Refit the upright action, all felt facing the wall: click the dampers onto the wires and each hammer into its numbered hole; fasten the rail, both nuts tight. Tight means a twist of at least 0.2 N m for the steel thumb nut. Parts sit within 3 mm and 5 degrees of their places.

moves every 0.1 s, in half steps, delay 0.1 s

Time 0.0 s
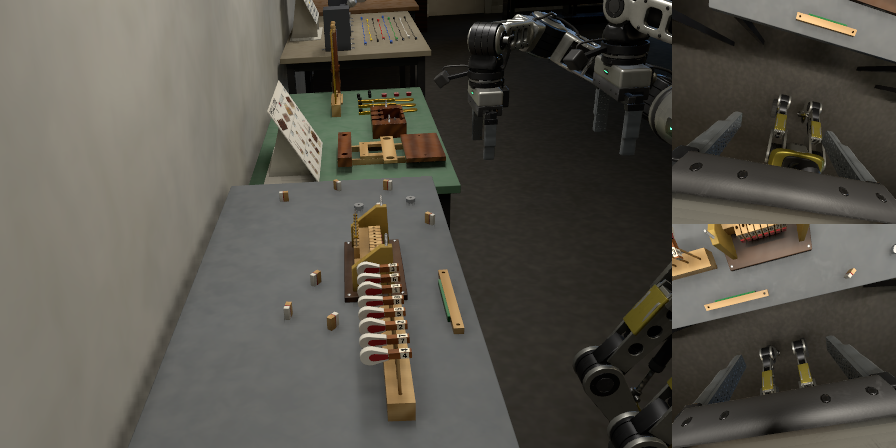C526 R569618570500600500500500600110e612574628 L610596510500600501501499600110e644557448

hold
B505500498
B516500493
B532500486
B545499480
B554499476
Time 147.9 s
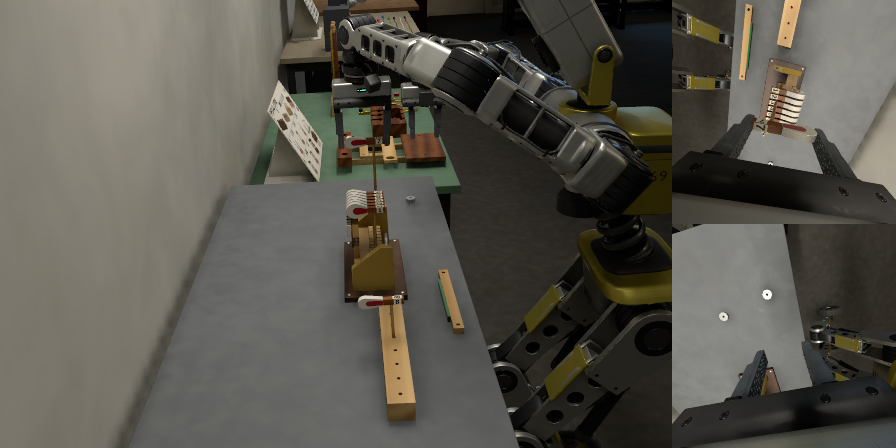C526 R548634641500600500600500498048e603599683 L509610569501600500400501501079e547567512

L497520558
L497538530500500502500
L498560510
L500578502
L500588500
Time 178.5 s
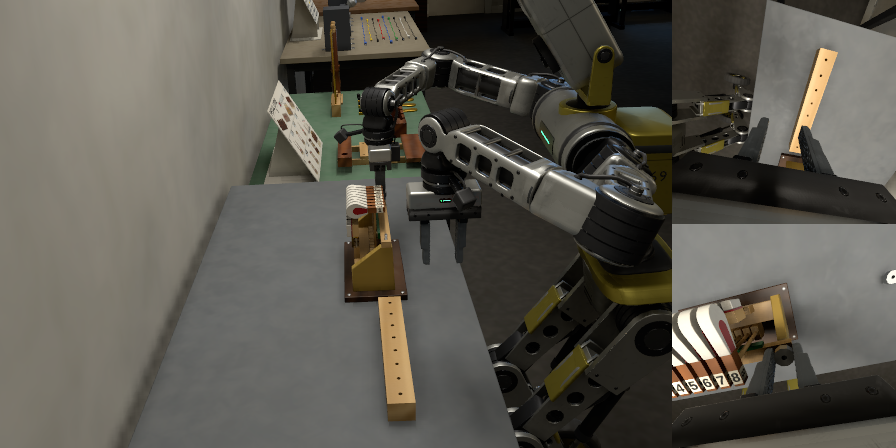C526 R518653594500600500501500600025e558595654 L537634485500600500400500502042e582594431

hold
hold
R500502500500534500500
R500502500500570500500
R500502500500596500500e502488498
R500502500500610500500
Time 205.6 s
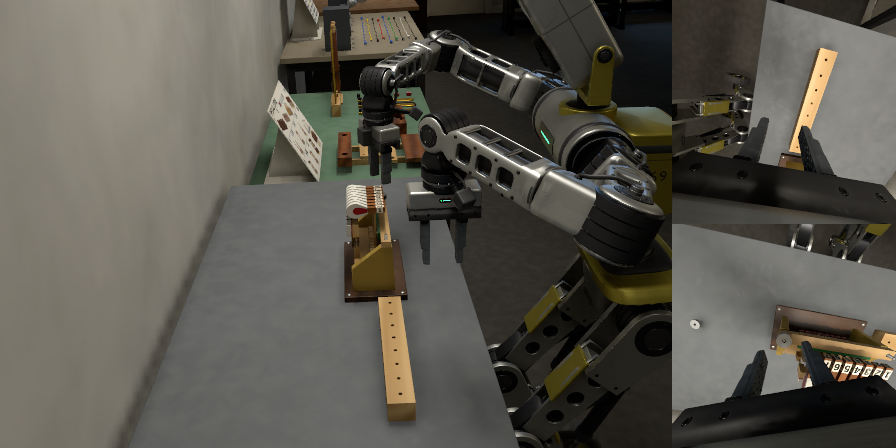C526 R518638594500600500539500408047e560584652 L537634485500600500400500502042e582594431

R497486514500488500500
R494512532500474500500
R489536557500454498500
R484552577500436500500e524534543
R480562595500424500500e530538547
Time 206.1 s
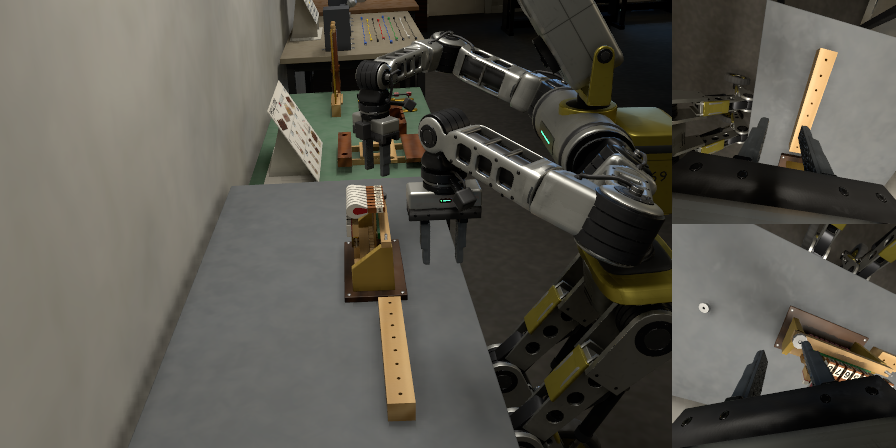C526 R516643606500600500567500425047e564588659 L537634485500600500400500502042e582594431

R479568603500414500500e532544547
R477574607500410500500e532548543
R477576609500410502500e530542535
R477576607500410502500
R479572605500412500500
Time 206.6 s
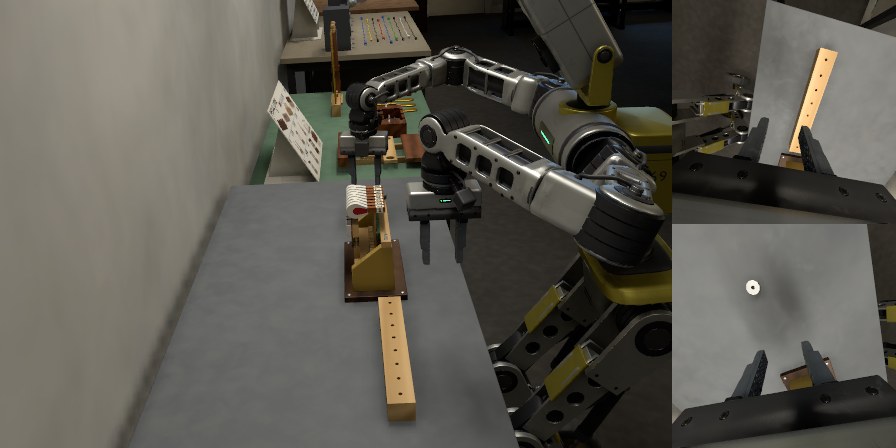C526 R510663635500600500600500498047e572600669 L537634485500600500400500502042e582595431

R480568593500420500500
R484562577502434502500
R488548553502454502500
R494534532500472500500
R497518514500486500500
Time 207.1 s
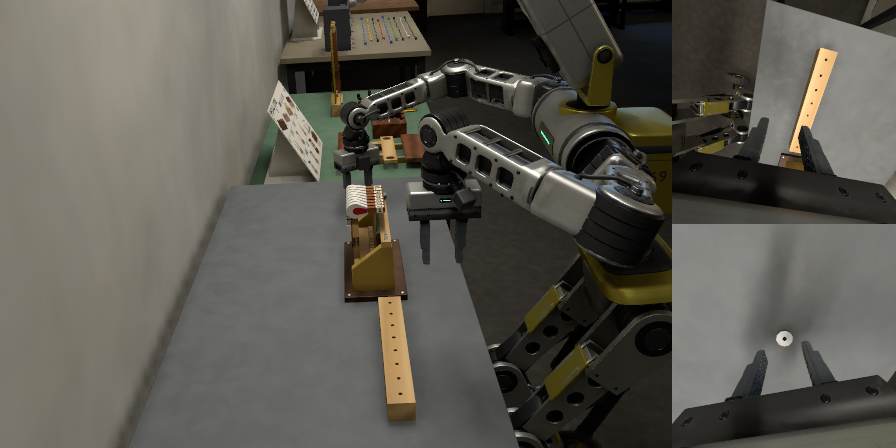C526 R506677653500600500587500549047e574607671 L537634485500600500400500502042e582594431

R498506504
R500500500
hold
R500502500
R500510500
R500522500
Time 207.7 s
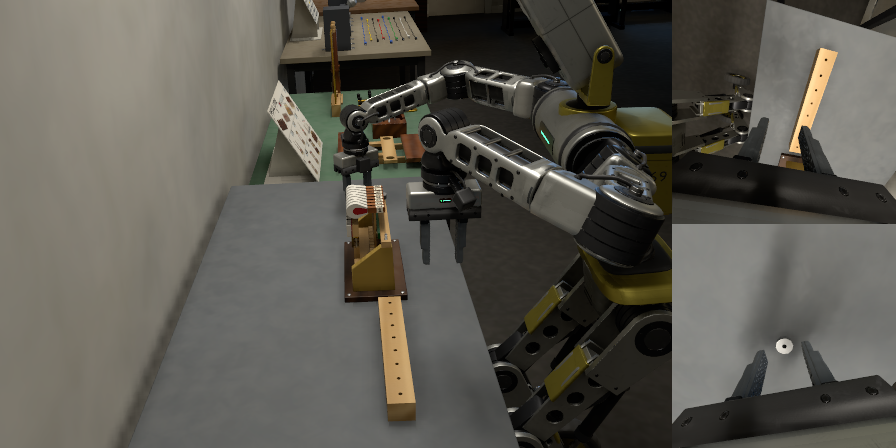C526 R506679653500600500586500550047e574608671 L537634485500600500400500502042e582594431

R500528500
R500530500
R500522500
R500514500
hold
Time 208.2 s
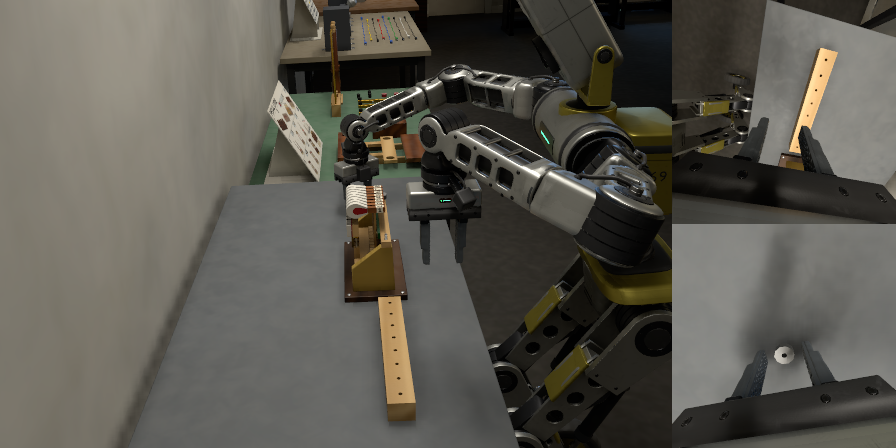C526 R506685653500600500586500550047e573610670 L537634485500600500400500502042e582594431

hold
hold
R500500500500500500465
hold
hold
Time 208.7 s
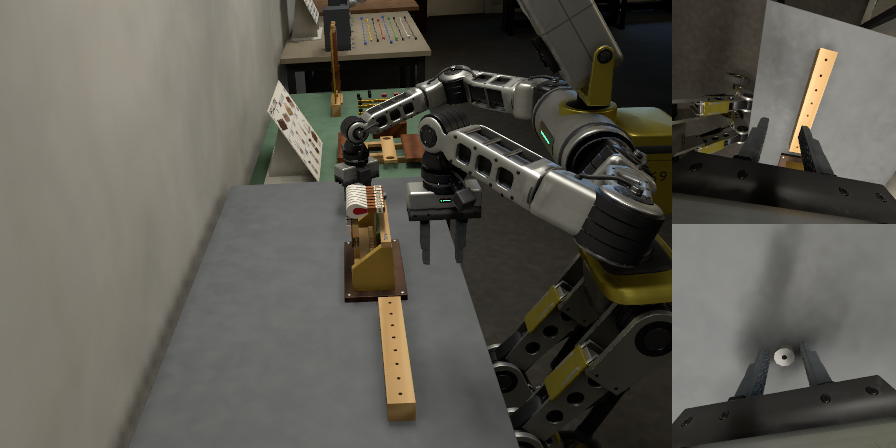C526 R506686654500600500586500550024e573610670 L537634485500600500400500502042e582594431

hold
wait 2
R500484500
R500468498
R501450486500498500500
R503440472500494500500e502468500
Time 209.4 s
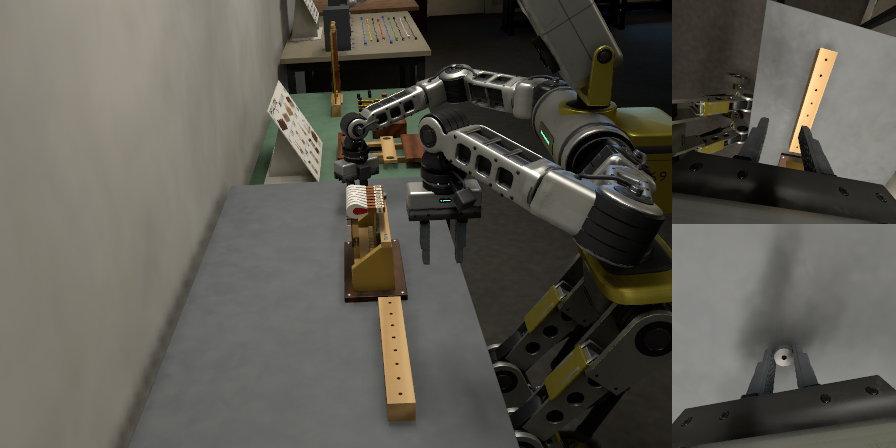C526 R506681653500600500586500551024e574608671 L537634485500600500400500502042e582594431

R506428450500486500500e496466496
R509422428500480500500e492470492
R510420407500474500500e483470485
R509420395500472500500e475462475
R511418391500470498500
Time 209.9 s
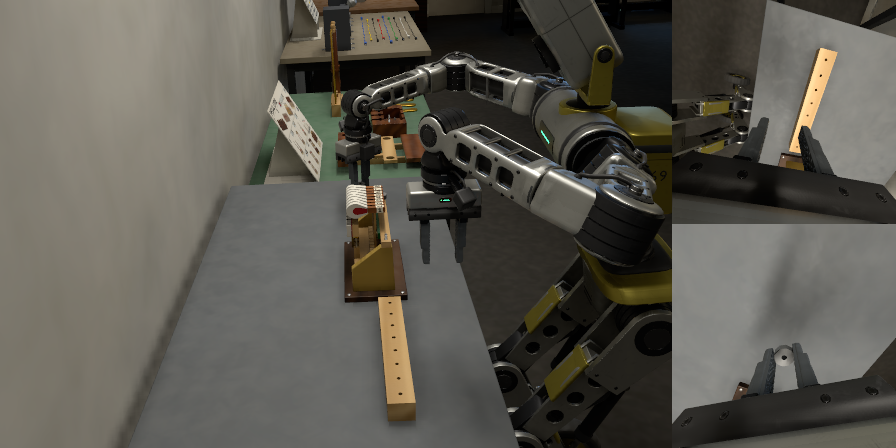C526 R508661635499600500576500565024e570599668 L537634485500600500400500502042e582594431

R513418389500470498500
R511424389498470500500
R511430389498470500500
R511438389500470500500
R511446389500470500500
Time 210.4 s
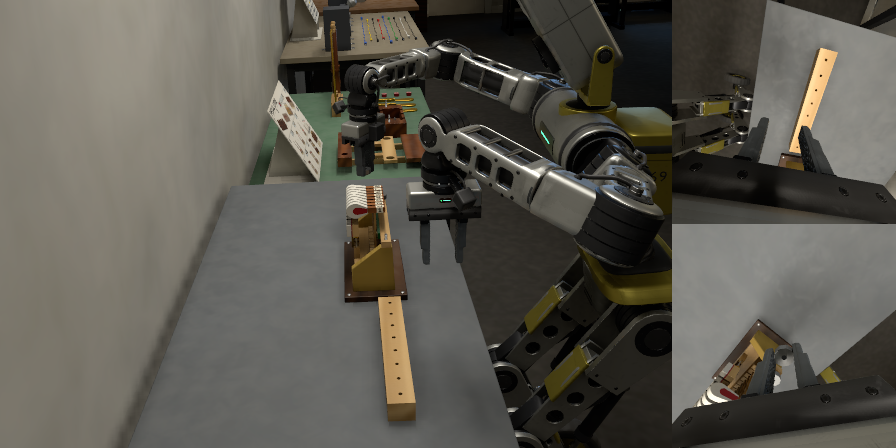C526 R511640604500600500555500584024e560589654 L537634485500600500400500502042e582594431

R511460391500470498500e463470430
R511472391500470500500e466472425
R511484389498470500500
R513492389498470500500
R511498389500470500500
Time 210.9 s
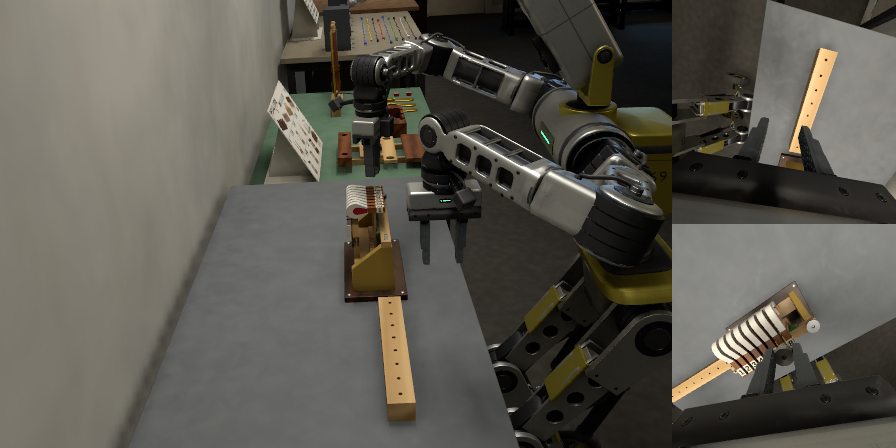C526 R514632574500600500529500596024e550584633 L537634485500600500400500502042e582594431

R511504391500470500500
R509512401498472500500
R508520418498478502500
R507530442498484502500
R504540462500490500500
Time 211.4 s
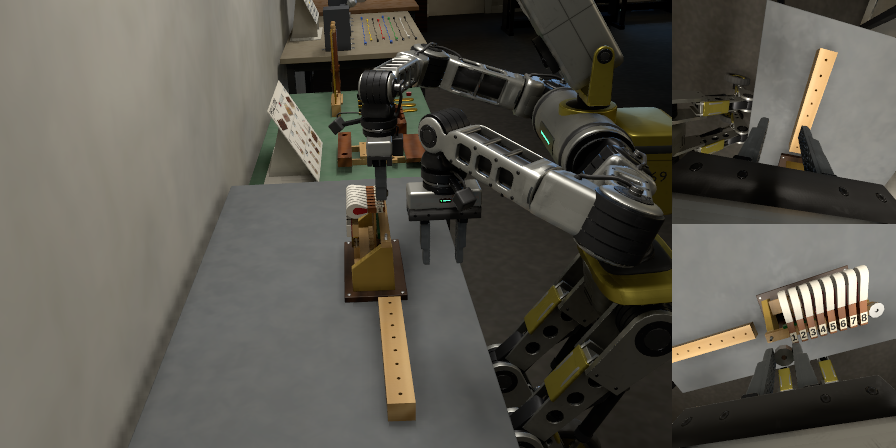C526 R517635548500600500505500600024e545586613 L537634485500600500400500502042e582594431

R501548484
R500552496500498500500
R500546500
R500536500e498510504
R500520500
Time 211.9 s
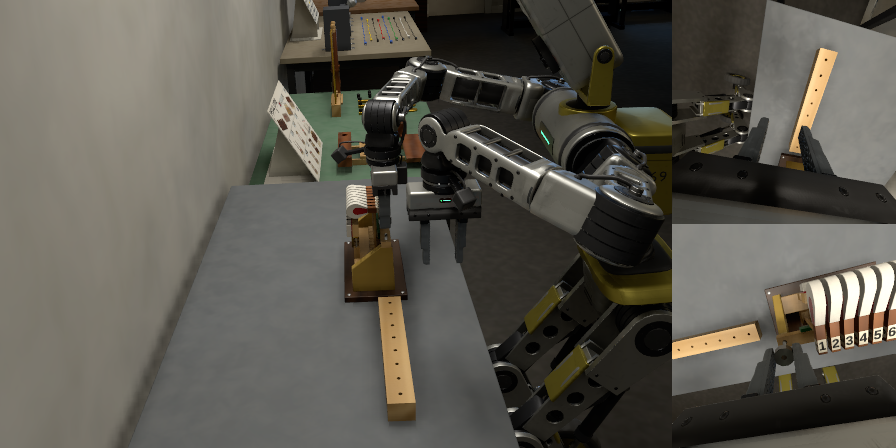C526 R517647545500600500501500600024e544592612 L537634485500600500400500502042e582594431

hold
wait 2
R500500500
R502502502
R502504502
R500506500
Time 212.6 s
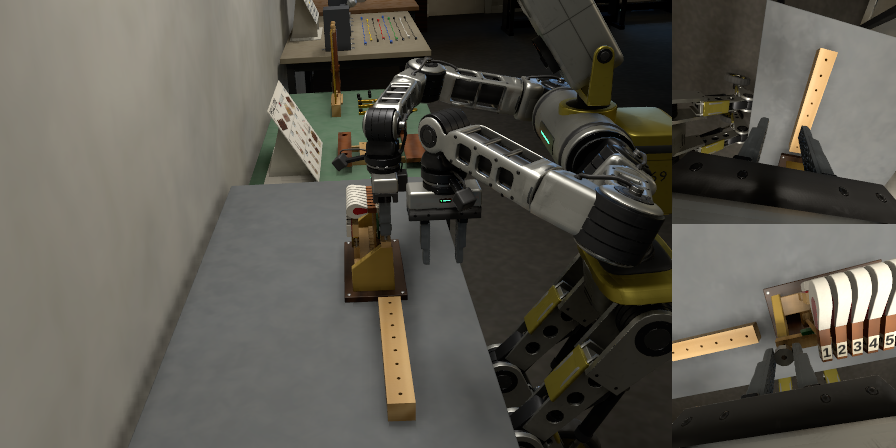C526 R517649545500600500501500600024e544592612 L537634485500600500400500502042e582594431

R500506500
R500508500
R500510500
R500512500
R500510500
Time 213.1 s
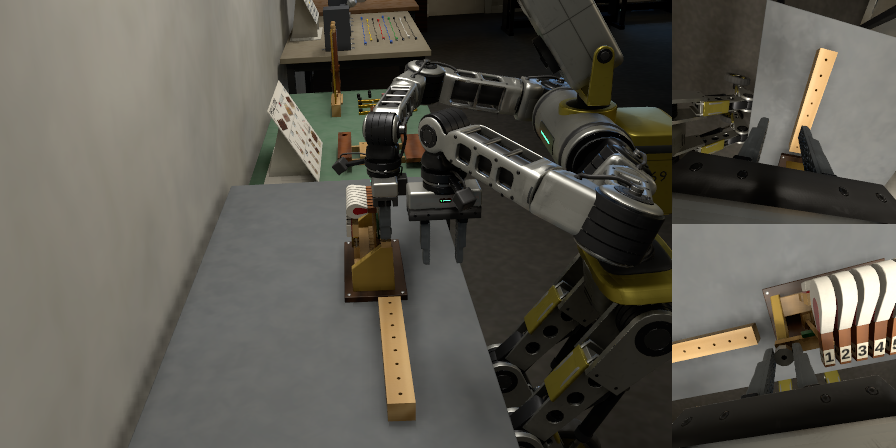C526 R517652545500600500501500600024e543593612 L537634485500600500400500502042e582594431

R500506500
hold
hold
R500502500500532500500
R500502500500568500500
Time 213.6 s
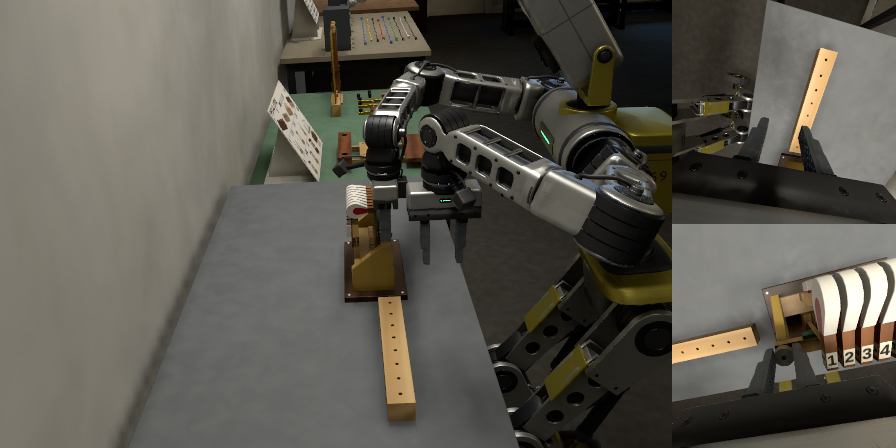C526 R517653545500600500510500599024e543593612 L537634485500600500400500502042e582594431

R500502500500592500500
R500502500500604500500
R500502500500610500500
R500502500500610502500e504484498
R500502500500612502500
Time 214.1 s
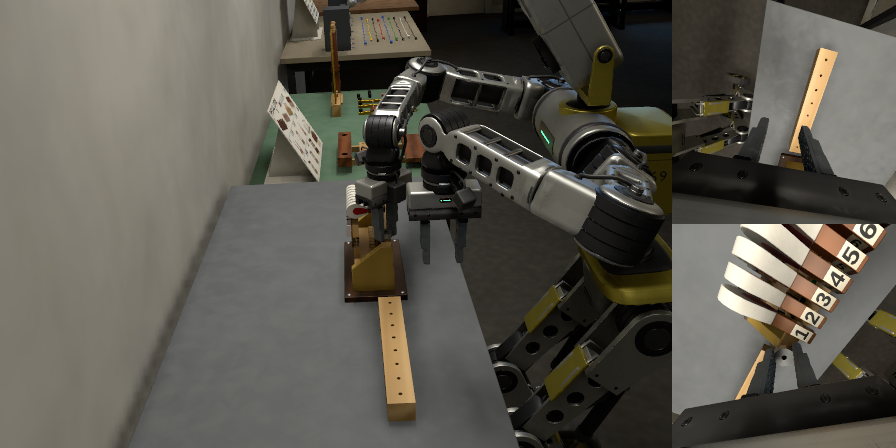C526 R517653545500600500587500549024e544590612 L537634485500600500400500502042e582594431

R500502498500612500500
R500502498500612500500e506480494
R500502498500612500500
R500502498500610502500
R500502498500610502500
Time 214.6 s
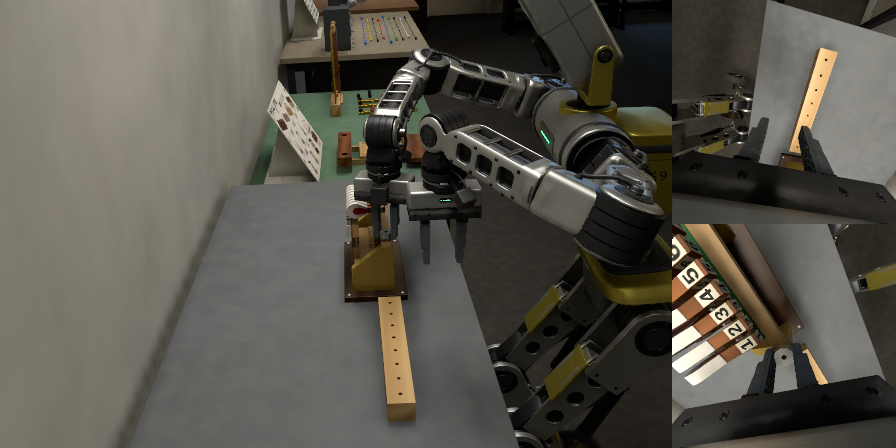C526 R518653545500600500586500449023e545585610 L537634485500600500400500502042e582594431

R500502498500612500500
R500500498500612500500
R498500498500612500500
R498500498500612500500e511474487
R498502498500612500500
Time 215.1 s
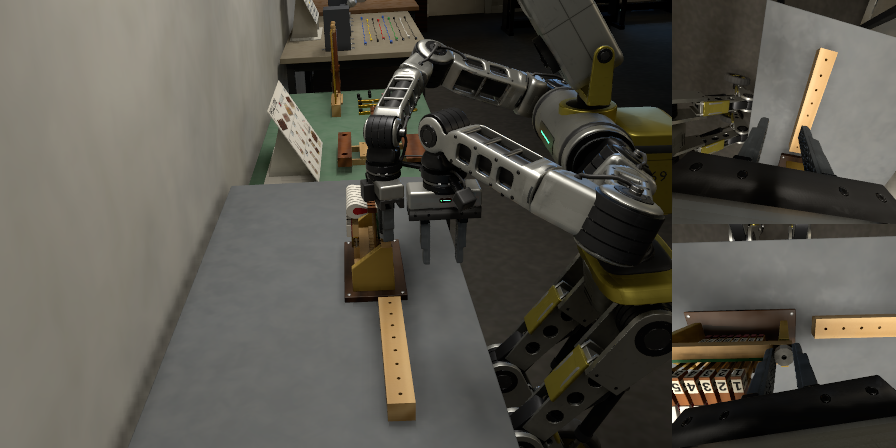C526 R518653545500600500498500400023e547580608 L537634485500600500400500502042e582594431

R498502500500610500500
R498500500500610500500
R498500500502612500500
R498500500500612500500
R498500500500610500500
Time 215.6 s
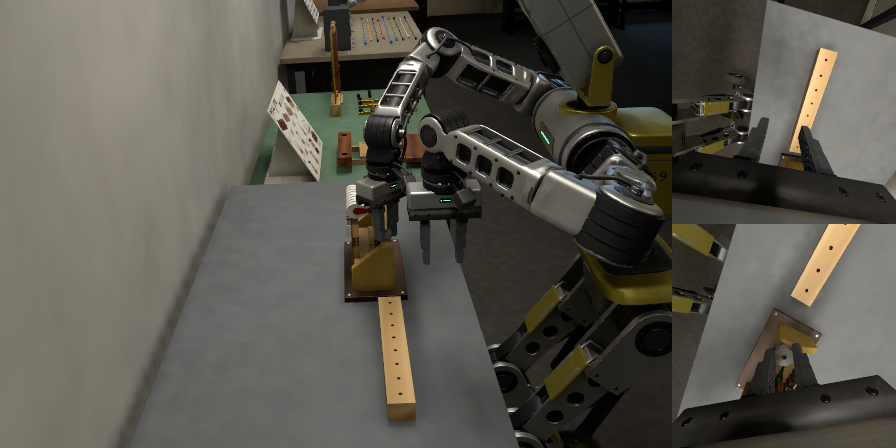C526 R518653545500600500413500451023e550574605 L537634485500600500400500502042e582594431

R498500500500598500500
R498500500500580500500
R498500500502546500500
R498500500500516500500
hold
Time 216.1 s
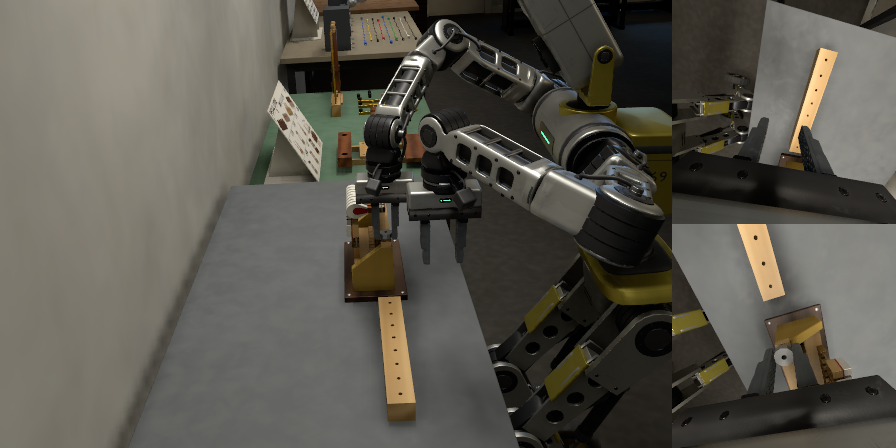C526 R518653545500600500400500508023e553571602 L537634485500600500400500502042e582594431

hold
R498502500500466500510
R500502500500432500500
R502500500500408500500
R502500500500394500500
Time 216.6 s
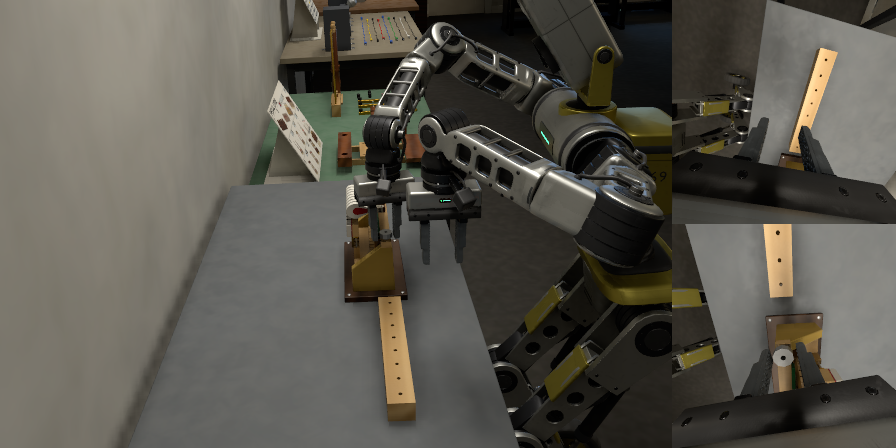C526 R517653545500600500406500466033e551574604 L537634485500600500400500502042e582594431

R500500500500390500500
R498500500500388500500
R500500500500388500500e490518510
R502500500500388500500
R500500500500388500500
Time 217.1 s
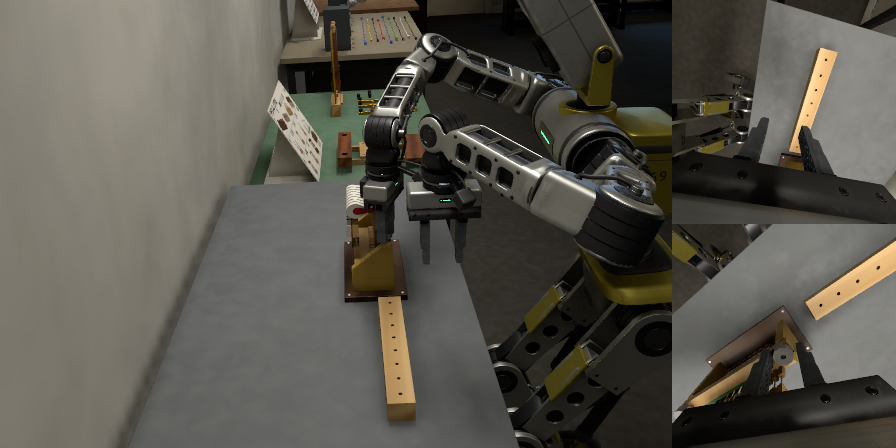C526 R518653545500600500483500401033e548579608 L537634485500600500400500502042e582594431

R500502502500388500500
R500502500500388500500
R500500500500390500500
R500500500500390500500
R500500500500388500500
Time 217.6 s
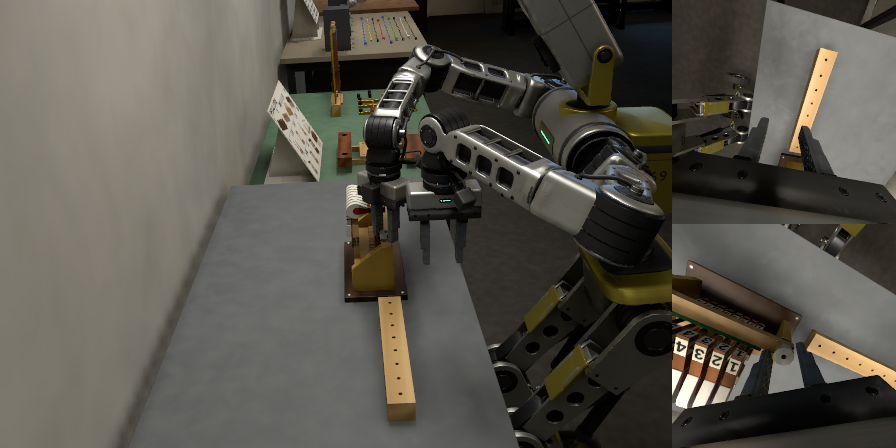C526 R517653545500600500577500436033e545586610 L537634485500600500400500502042e582594431

R500500500500388500500e496512504
R500500500500388500500
R500500500500388500500
R500500500500388500500
R500500500500388500500
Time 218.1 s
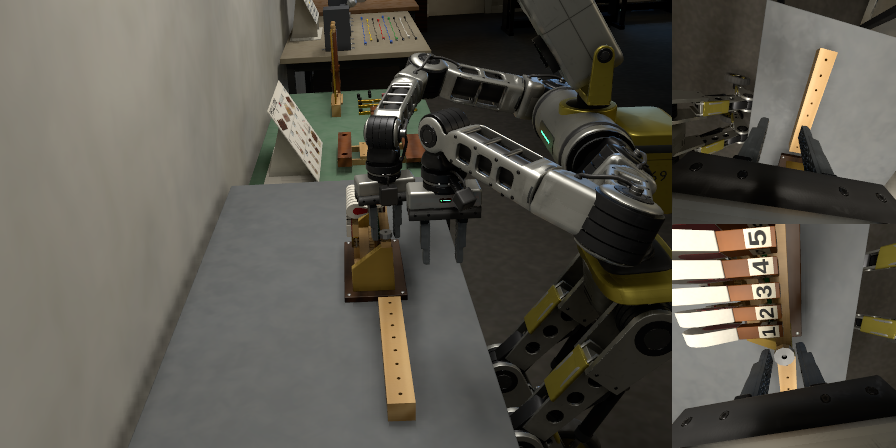C526 R517653545500600500594500535033e544590611 L537634485500600500400500502042e582594431

R500500500500388500500
R500500500500388500500
R500500500500388500500
R500500500500388500500e498508500
R500502500500390500500
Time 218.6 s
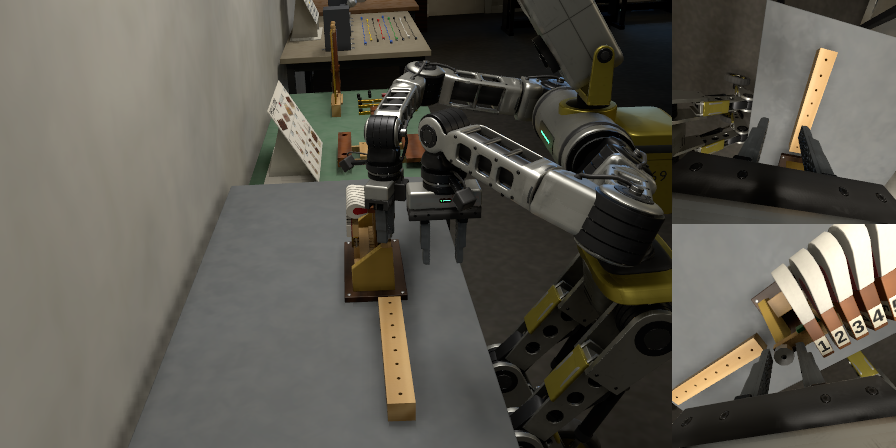C526 R517653545500600500516500599033e543594612 L537634485500600500400500502042e582594431

R500500500500390500500
R500500500500390500500
R500500500502402500500
R500500500502420500500
R500500498500454500500
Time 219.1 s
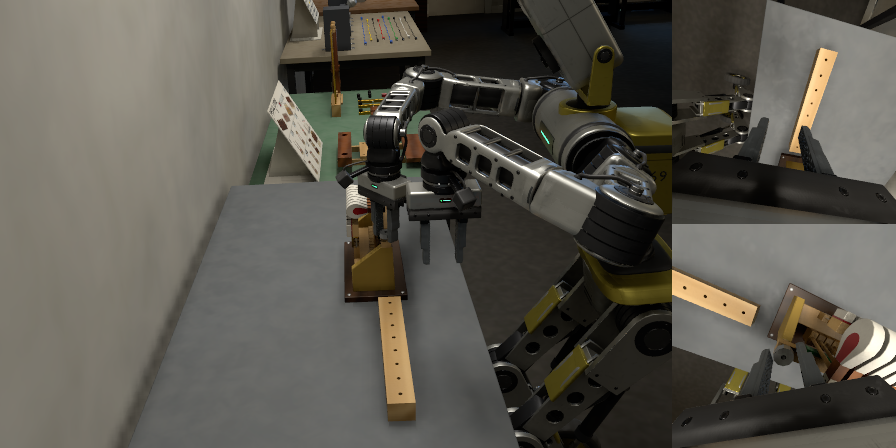C526 R517653545500600500430500571033e543596613 L537634485500600500400500502042e582594431

R500500500500484500500
hold
hold
R500500500500500500479
hold
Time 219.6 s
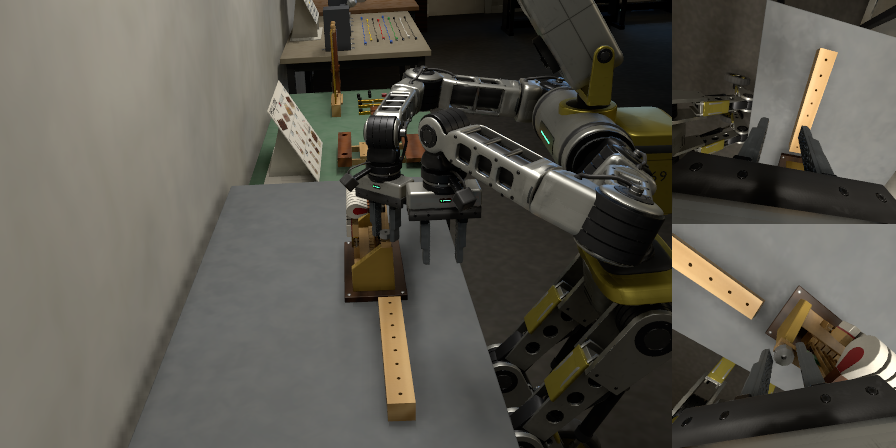C526 R517653545500600500425500566024e543597613 L537634485500600500400500502042e582594431

hold
hold
R500500500500506500500
R500500500500534500500
R500500500500564500500
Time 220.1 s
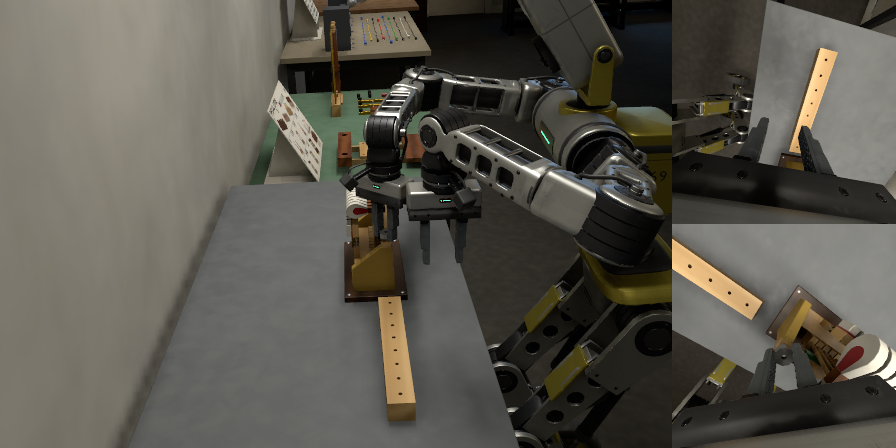C526 R517653545500600500432500574023e543596613 L537634485500600500400500502042e582594431

R500500500500590500500e502486496
R500502500500604500500
R500502500500610500500
R500502500500612500500
R500502500500612500500
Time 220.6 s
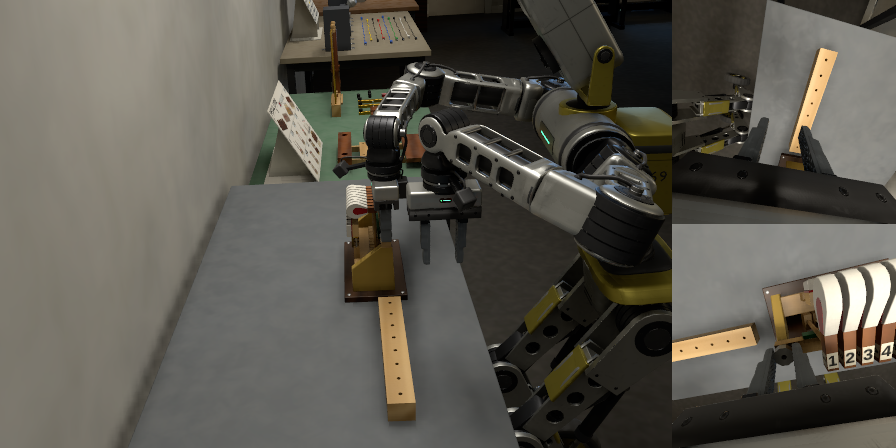C526 R517653545500600500521500598023e543593612 L537634485500600500400500502042e582594431

R500500500500612500500
R500500500500612500500e504482496
R500502500500612500500
R500502500500610500500
R500502500500610500500
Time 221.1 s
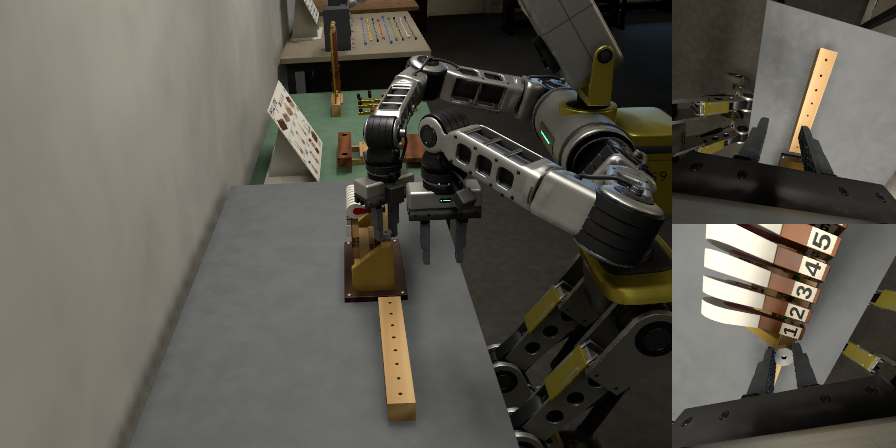C526 R518653545500600500595500531023e544590611 L537634485500600500400500502042e582594431

R500502500500612500500
R500500500500612500500
R500500500500612500500e506478492
R498500500500612500500
R498502500500612500500
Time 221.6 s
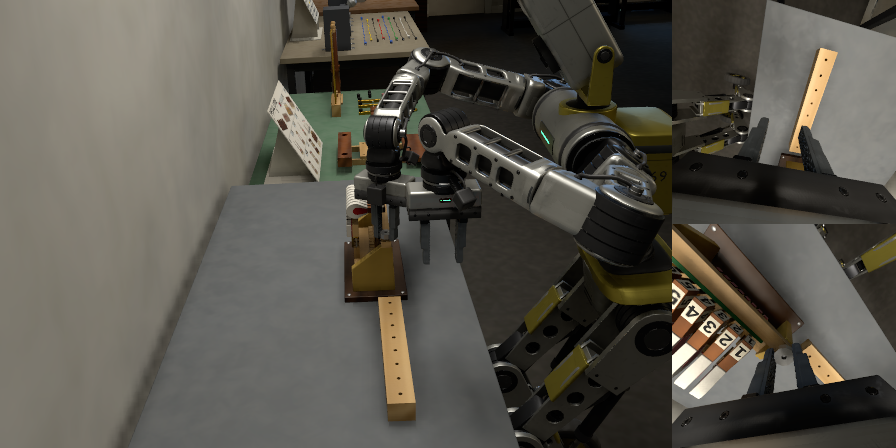C526 R518653545500600500574500433023e546585610 L537634485500600500400500502042e582594431

R498502500500612500500
R498500500500612500500
R498500500500612500500
R498500500500612500500
R498500500500612500500e511474485
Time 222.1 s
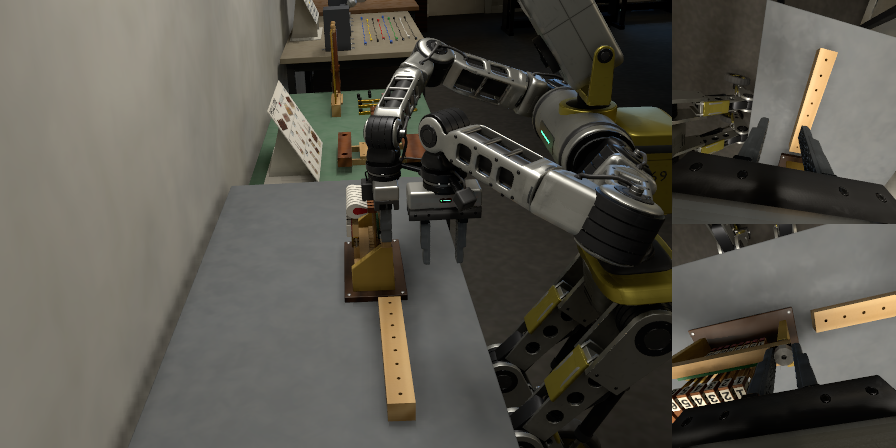C526 R518653545500600500479500402023e547580608 L537634485500600500400500502042e582594431

R498500500500612500500
R498502500500612500500
R498500500500612500500
R498500500500608500500
R498500500500596500500
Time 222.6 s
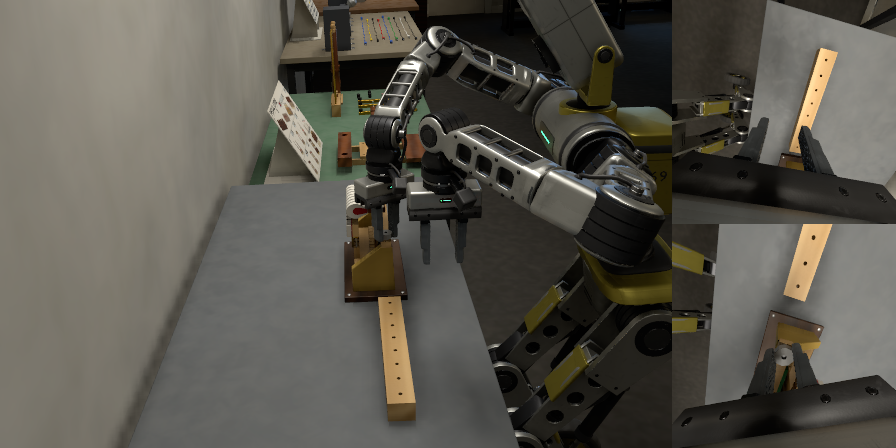C526 R518653545500600500405500469023e551574604 L537634485500600500400500502042e582594431

R498500500500580500500
R498500500500548500500
hold
hold
hold
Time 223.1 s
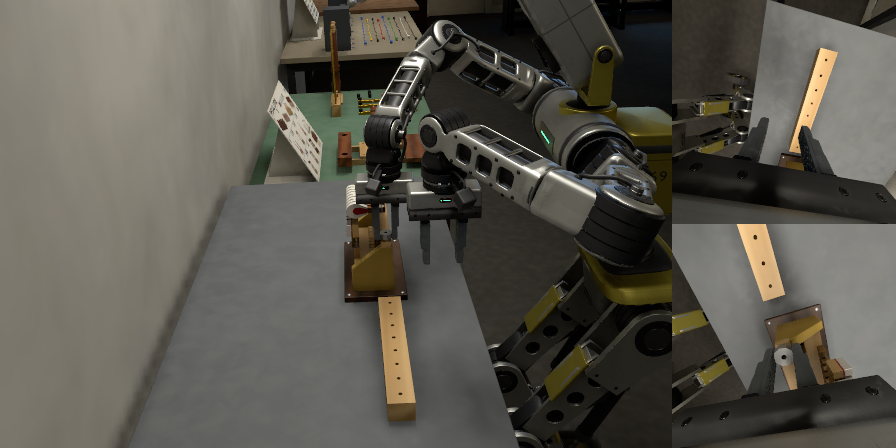C526 R518653545500600500400500507023e552571602 L537634485500600500400500502042e582594431

R500500500500466500511
R500500500500432500500
R500502500500408500500
R500500500500394500500
R500500500500390500500
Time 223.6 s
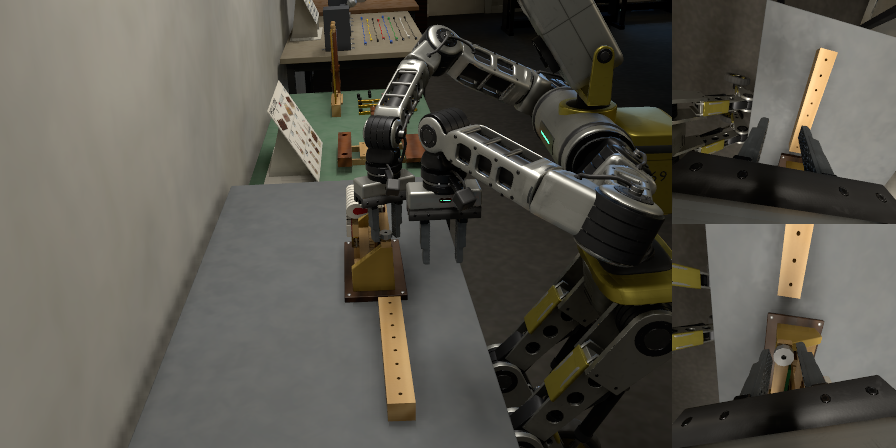C526 R517653545500600500416500446034e550576606 L537634485500600500400500502042e582594431

R500500500500388500500
R500500500500388500500
R500500500500388500500
R500502500500388500500e494516506
R500502500500388500500
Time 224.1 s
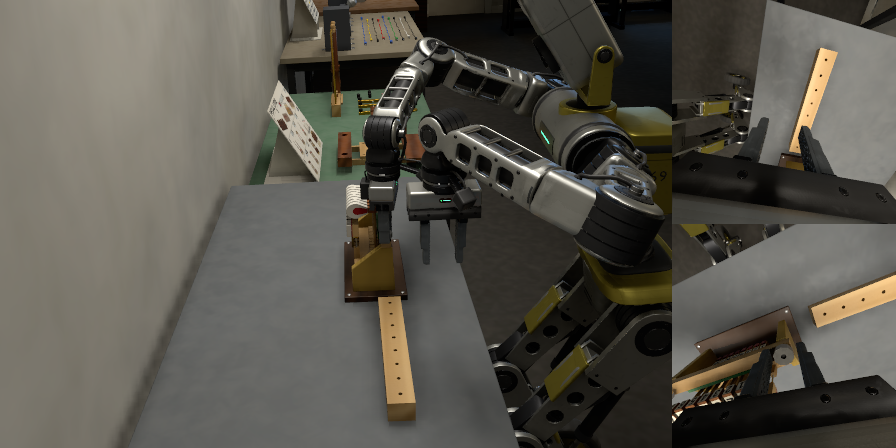C526 R517653545501600500505500400034e547582609 L537634485500600500400500502042e582594431

R500498500500388502500
R500500500500390500500
R500500500500390500500
R500500500500388500500
R500500500500388500500
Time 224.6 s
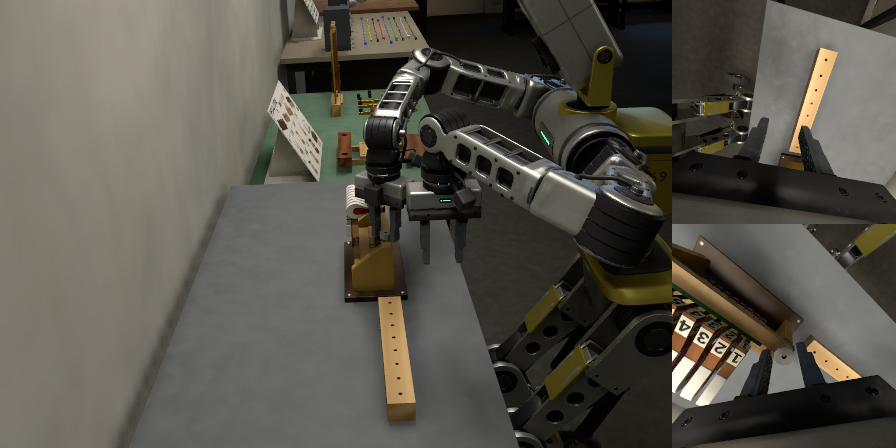C526 R517653545500600500589500455034e545587611 L537634485500600500400500502042e582595431

R500502500500388500500
R500500500500388500500e496512502
R500500500500388500500
R500500500500388500500
R500502500500388500500
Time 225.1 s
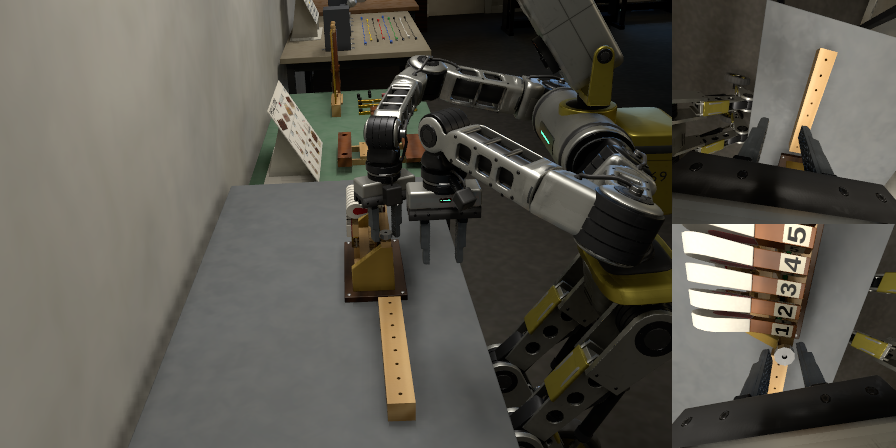C526 R517653545500600500584500555034e544591612 L537634485500600500400500502042e582594431

R500500500500388500500
R500500500500388500500
R500500500500388500500
R500500500500390500500e498506498
R500500500500390500500
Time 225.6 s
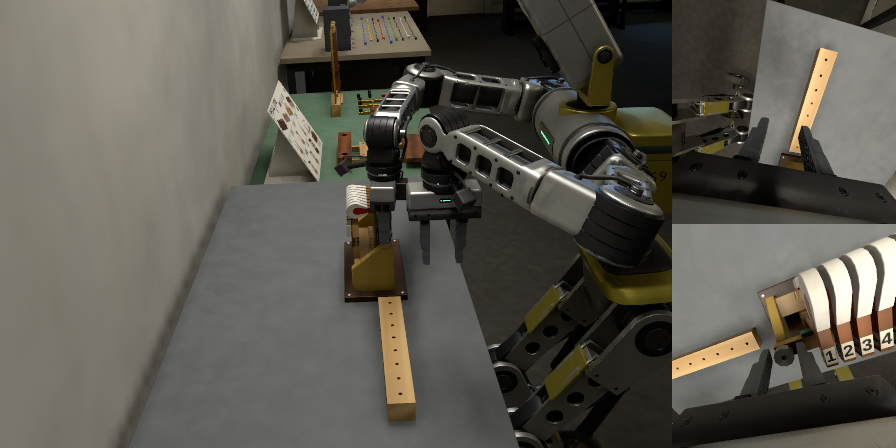C526 R517653545500600499494501600034e543595613 L537634485500600500400500502042e582594431

R500500500500390500500
R500500500502402500500
R500500500500420500500
R502500498500452500500
hold
